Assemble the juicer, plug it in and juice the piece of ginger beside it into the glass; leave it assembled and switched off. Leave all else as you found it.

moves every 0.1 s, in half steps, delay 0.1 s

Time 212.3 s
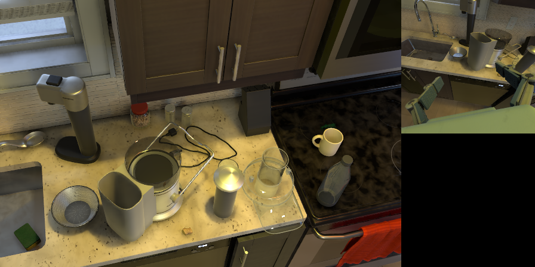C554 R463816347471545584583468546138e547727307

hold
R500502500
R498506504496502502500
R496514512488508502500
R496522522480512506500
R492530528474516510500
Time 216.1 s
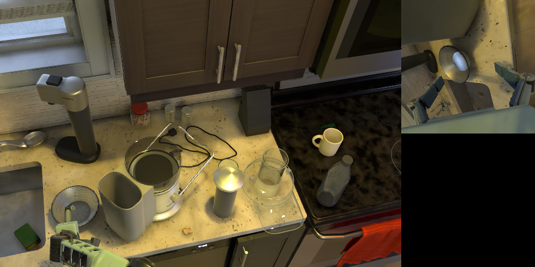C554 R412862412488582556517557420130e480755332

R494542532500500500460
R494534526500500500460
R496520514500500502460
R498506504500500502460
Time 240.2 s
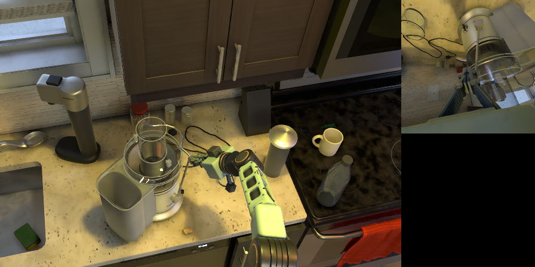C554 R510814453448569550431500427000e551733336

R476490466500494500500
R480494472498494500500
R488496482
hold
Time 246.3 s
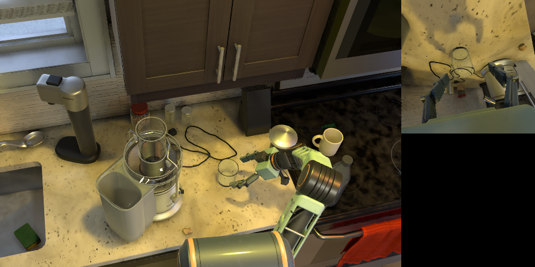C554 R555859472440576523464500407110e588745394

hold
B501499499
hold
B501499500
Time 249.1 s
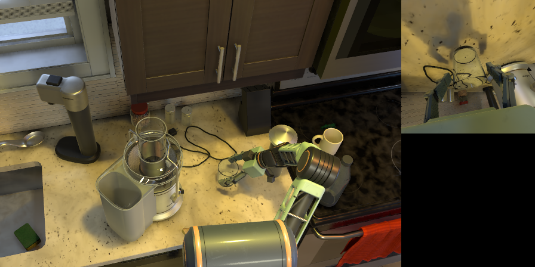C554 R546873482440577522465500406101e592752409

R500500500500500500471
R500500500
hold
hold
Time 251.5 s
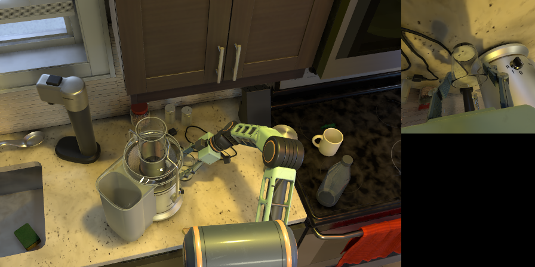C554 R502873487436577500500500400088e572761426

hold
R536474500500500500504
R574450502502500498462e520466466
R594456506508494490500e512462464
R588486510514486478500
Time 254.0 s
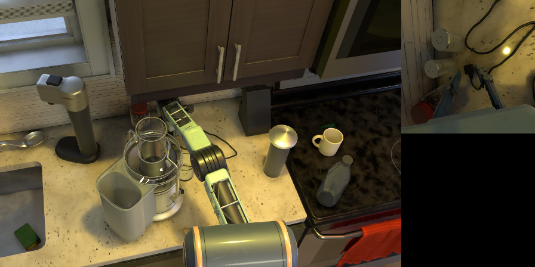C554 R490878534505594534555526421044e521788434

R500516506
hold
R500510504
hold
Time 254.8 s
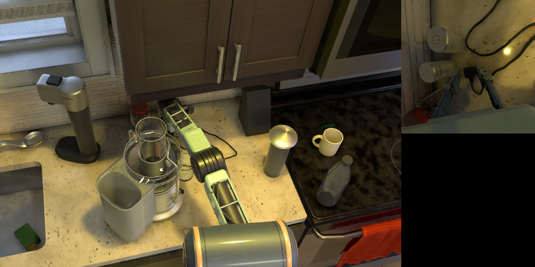C554 R491881536504594533556525421044e521792435

hold
R500498500
R504496498500496500494
R526486484500476494500
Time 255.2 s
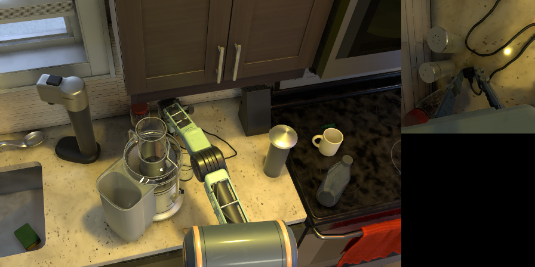C554 R491881536505594534556526421032e521791435

R550476468502454486500
R564476466504444484500
R564488472506442484500
R566500480508442484500e552444484
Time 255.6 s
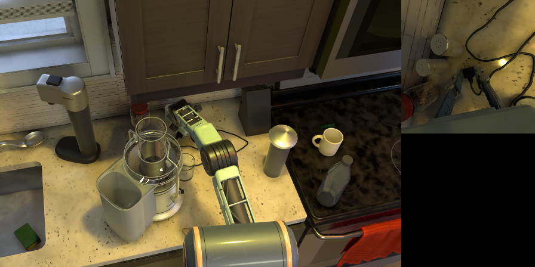C554 R502877530502593538581521445031e528776431

R568500484510444482500
R568502488512444482500
R566506490516444482500
R564510492520446482500
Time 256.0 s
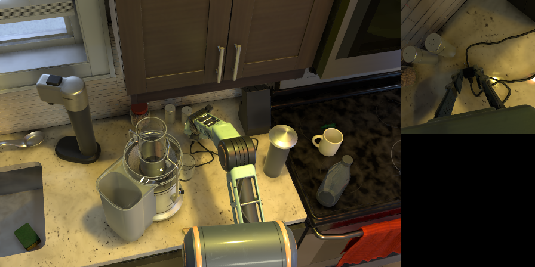C554 R514877527497590544597513480031e540765428

R558512492526450484500
R544518492534464490500
R528522490544480498500e414504484
R518530490550492504500e370536492
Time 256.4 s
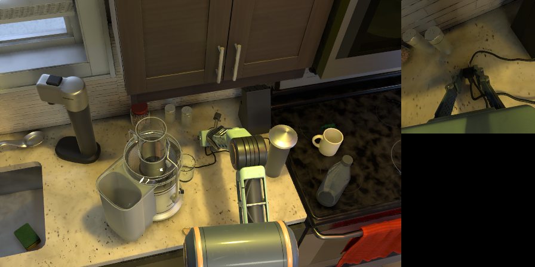C554 R525879526487580559598503517031e547760425

R520534492554500506500e362576506
R518540494556504508500e376614522
R512536498558504508500e396638528
R514544494538504504500e436620526
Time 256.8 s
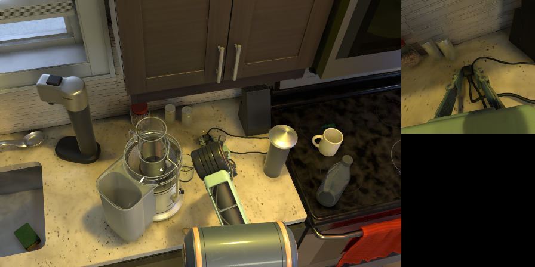C554 R526882524479542588597501522030e522772426

R512542492516502500500
R510534492500502498508
R510532494494502498500
hold
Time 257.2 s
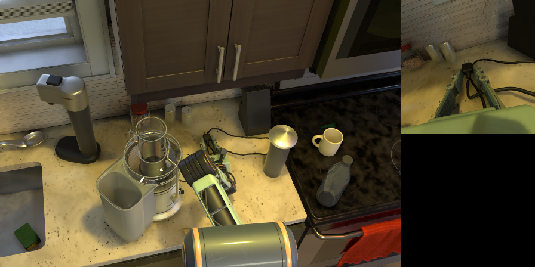C554 R527885524479527594598500522030e513788429

hold
hold
hold
R510486494490502498490
R508440496
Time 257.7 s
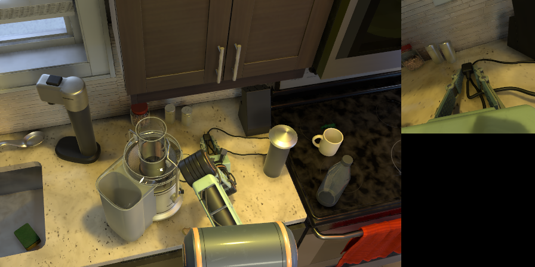C554 R527885524479528594597500522030e513788429

R496398508498500500500
R486392520502498500500e516418460
R478402538e518434466
R470408552504498502500e514450472
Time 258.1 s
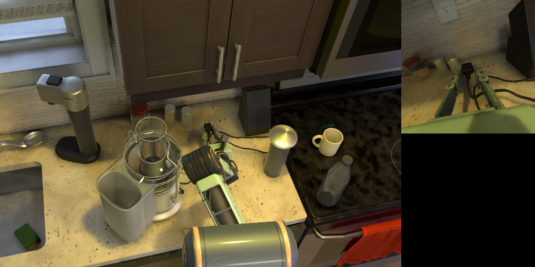C554 R526865526479530593597499522029e516772422

R466414558e512462478
R466416560504498500500e512470482
R466418560504498500500e512476486
R466414560504498502500
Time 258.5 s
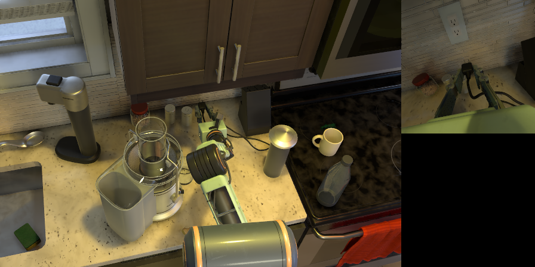C554 R519847538478528593597499524029e519763417

R466416560
R468414560502498500500
R472414560502498500500
R478420556
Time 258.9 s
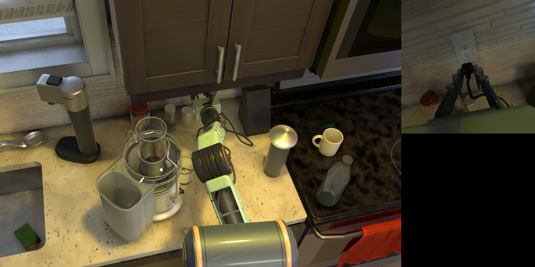C554 R512828551476527593597499525029e522759415

R490448536
hold
hold
hold
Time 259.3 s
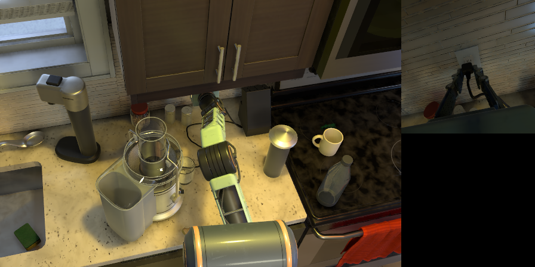C554 R510819558476527593597500525029e525758416

hold
hold
R500514520496496500500
R500526538492492498500
R504520540494492498500
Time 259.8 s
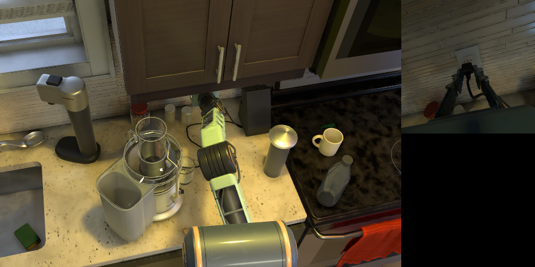C554 R510820559475527593597500526029e526759417

R500504528
R498496512
hold
hold
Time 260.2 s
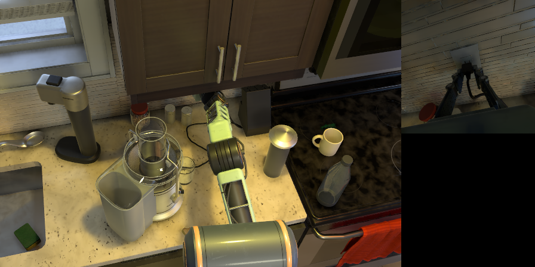C554 R510822565472530591596500529029e531762423

hold
R500498506500500500507
R500496510
R498490510
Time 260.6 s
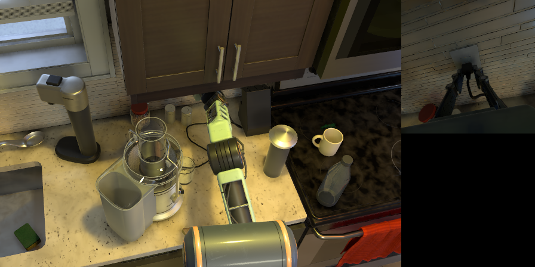C554 R510822566472530591596500529029e531763423

R498482510
R496478512
R494478514
R494476516
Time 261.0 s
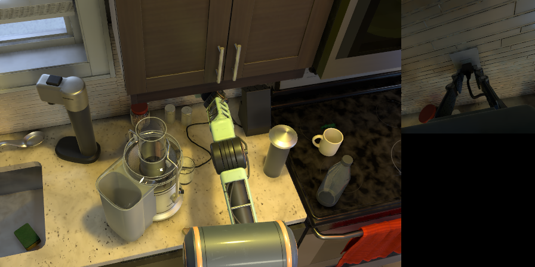C554 R510821567473532591596500529030e534762424

hold
hold
hold
hold
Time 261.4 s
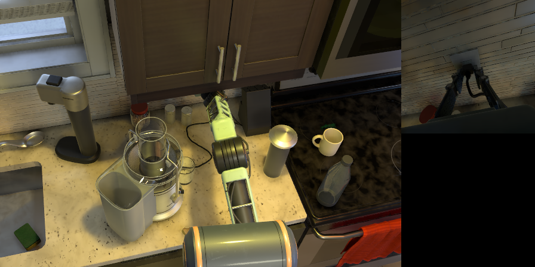C554 R510820567473533591596500529030e534762424

R496484510
R496488508504498500500
R498496506502498500500
R500500502500500500500
R500502500
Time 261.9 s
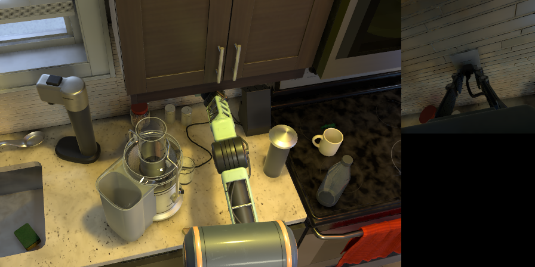C554 R510820568473533591596500529029e534762424

R500502498
R500502500
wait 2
R500502500500500500517
hold
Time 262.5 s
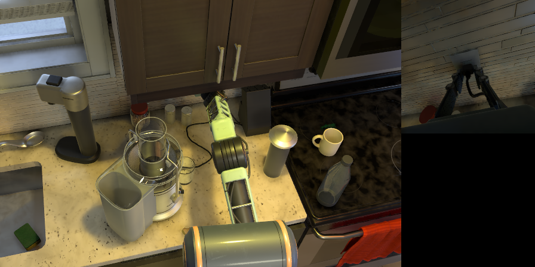C554 R510820568473532591596500529029e534762424

hold
hold
hold
hold
R502504490
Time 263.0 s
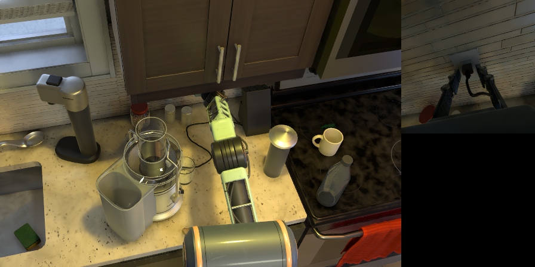C554 R510820567473533591596500529047e534762424

R508514462502498500500
R514528438504498502500e476476470
R520550426e474480472
R526566424498502502500
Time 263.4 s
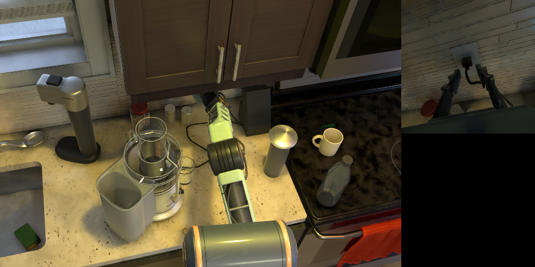C554 R511823562472532591596500530046e531759420

R536572420488506508500
R550566416474512518482
R556542418462516530500
R556528424454520536500
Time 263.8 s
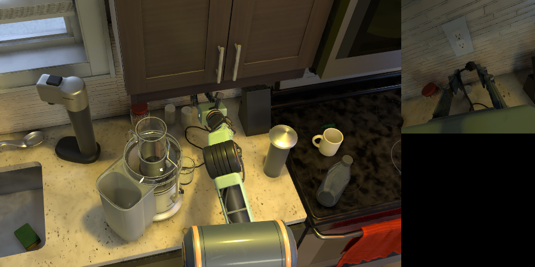C554 R517836545473535590596506527046e530754415

R558522428452520538500
R552520432454518536500
R542516442460516530500
R530512452466514524500
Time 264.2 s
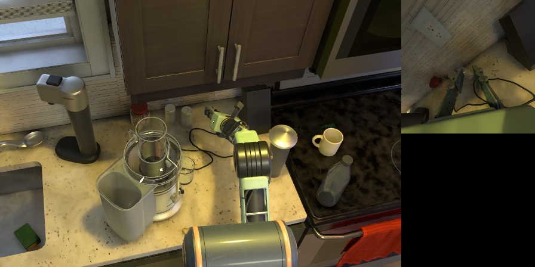C554 R530843527473557578592540503028e549744409

R524512458470512524500
R520510458470512524500
R516514454470514524500
R510518448466516526500
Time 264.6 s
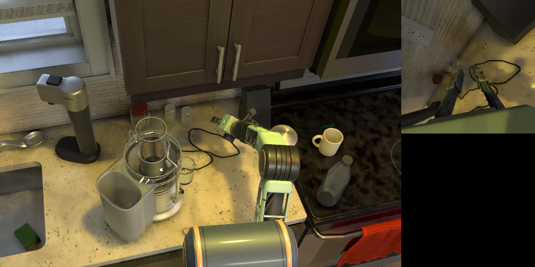C554 R536846517468568566583554484028e563741405

R506522440460516530500
R502524432456518534500
R494524428452522538500
R486524426452522538500
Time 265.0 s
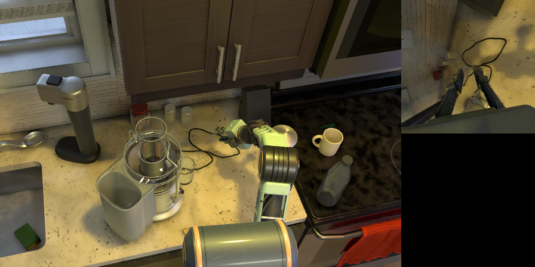C554 R537850504459576550566563458028e562740403

R478524428454520538500
R472524428454520538500
R468524428452520538500
R464524428454520538500
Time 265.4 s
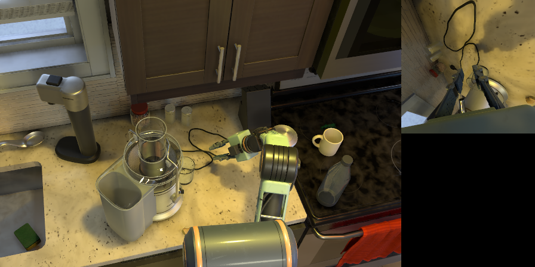C554 R533856488443576531539558428028e563741405

R462524426454522538500
R462522428454520538500
R462522428454520538500
R462524430454520538500
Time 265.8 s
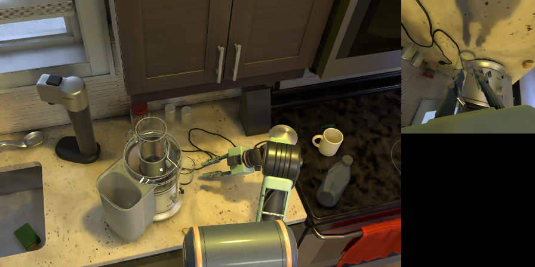C554 R525861472427566516512536408028e566744409

R462522430454520538500
R466520436458518534500
R480512462476510520500
hold
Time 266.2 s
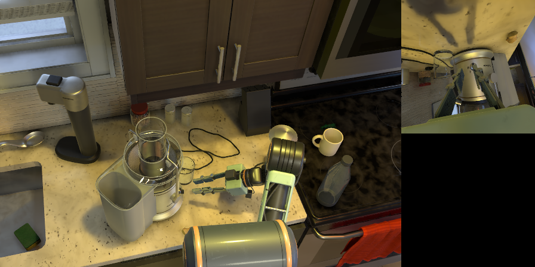C554 R517866458413548510491504400028e571752417

R500500498
hold
R508496502500502498522
R536480512504512494500
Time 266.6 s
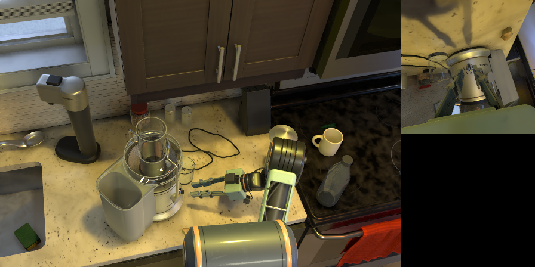C554 R516866456411545509490501401028e571753418

R560468526510524486500
R564476540518538478500
R556492554522546472500
R552502560522550468500
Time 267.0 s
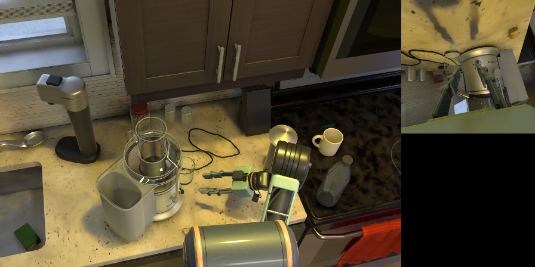C554 R526861461419552528473510404050e571745408

R548500560522548466500
R540496562522544460500
R530494566522534454500
R514488568518520446500
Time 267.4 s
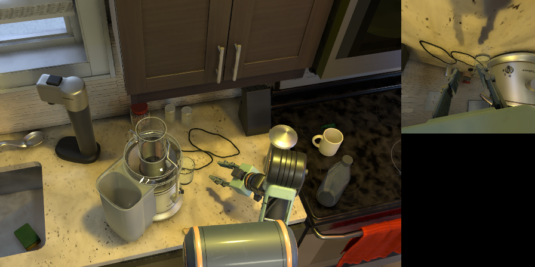C554 R537861475450561561448535422050e564737398

R496482570512508438500
R476478566506496436500
R460478558500484440500
R450478554496474442500
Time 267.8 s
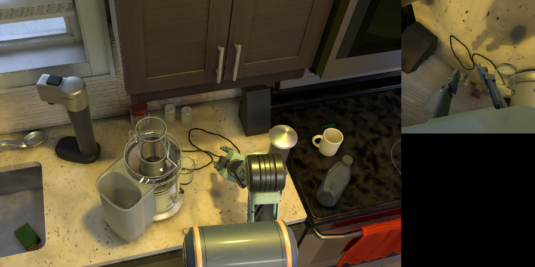C554 R538858487479568570459559430050e550735393

R444480552494468444500
R440486550494462446500
R438492548494458450500
R436502546494454456500
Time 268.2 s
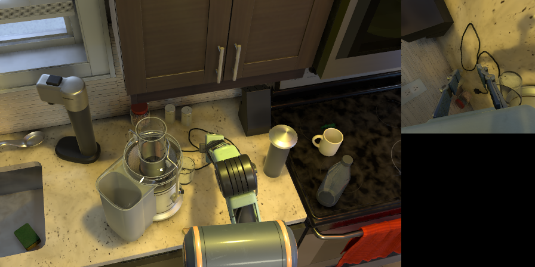C554 R526854500497576564508564424050e533738393

R434512544494450462500
R434520542492448468500
R430526538490444472500
R430530534490442478500
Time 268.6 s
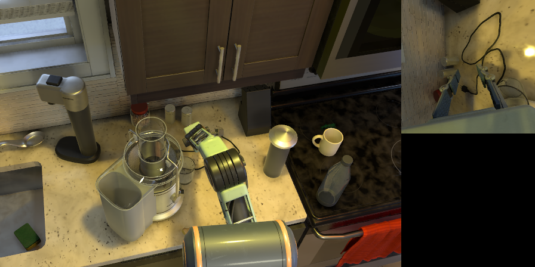C554 R511856509498581559553551432050e530744402

R428534532490440482500
R428538532488438484500e540554576
R428540530486438486500
R428540528486440486500
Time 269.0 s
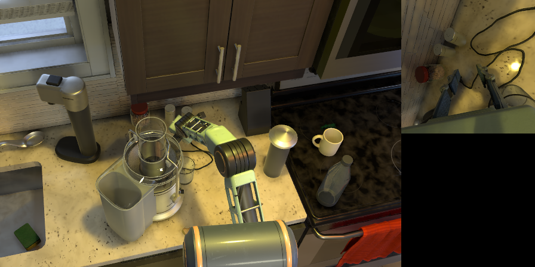C554 R496863517488587548585534459050e537754417

R430540528488438486500
R428542530488438486500
R436538528488444488500
R458524516492464494500
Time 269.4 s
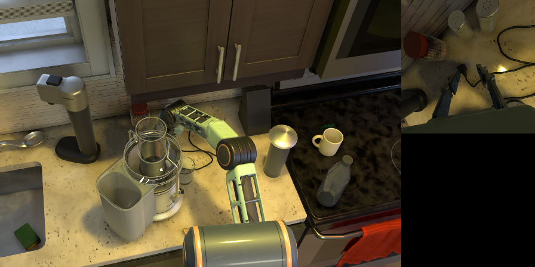C554 R481872523481593531598521498050e540774433

R486508506
R500496502
R502498502502500500500
R500500502
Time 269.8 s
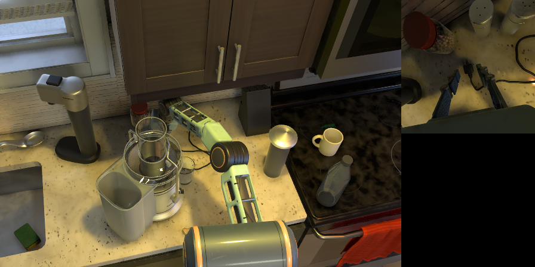C554 R476875525479595524597518513050e537784438

R498502502502500500494
R496518506502496500500
R492536512500494500500
R490540512500496500500
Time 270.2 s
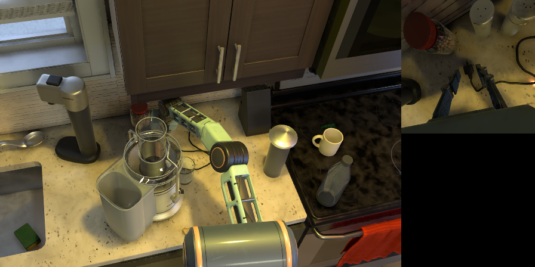C554 R475876525479595525597518514044e536785438

R492530508
R496514504
hold
hold
